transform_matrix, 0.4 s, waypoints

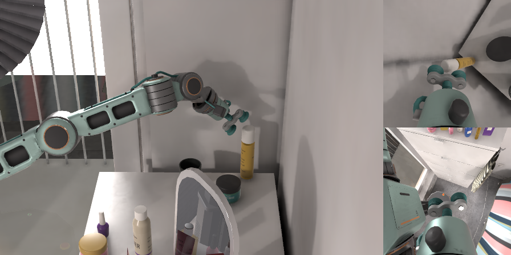R 376 -78 240, 9 56 -82, 99 -17 -1, 40. L 457 920 180, 37 63 -69, -34 -59 -73, 40. Camera 1395 -117 1091, -61 57 -55, 69 73 -1
right matrix: 0.146 0.985 0.088 0.376 0.810 -0.170 0.561 -0.078 0.568 -0.011 -0.823 0.240; gripper: 0.040
left matrix: 0.865 -0.345 0.365 0.457 -0.502 -0.594 0.628 0.920 0.000 -0.726 -0.687 0.180; gripper: 0.040

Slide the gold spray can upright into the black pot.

right matrix: 0.146 0.985 0.087 0.377 0.810 -0.170 0.561 -0.078 0.568 -0.011 -0.823 0.239
left matrix: 0.865 -0.347 0.363 0.462 -0.502 -0.601 0.621 0.930 0.002 -0.720 -0.694 0.157
